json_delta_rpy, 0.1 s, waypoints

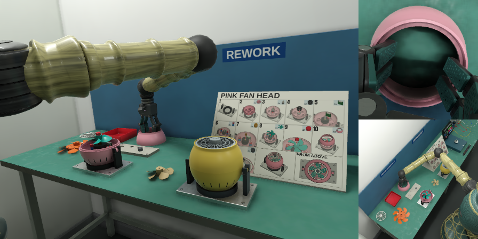R 753 -527 58, 0 0 -100, 77 64 0, 76. Base. Camera -431 -468 366, 96 -18 -21, -19 -98 -7

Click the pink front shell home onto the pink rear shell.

{"arm": {"position": {"x": -17.1, "y": 13.4, "z": 39.0}, "rotation": {"roll": -0.2, "pitch": 0.1, "yaw": 0.5}, "grip": 0.69}, "base": {"forward": 0.2, "left": 0.0, "turn_left": 0.0}}
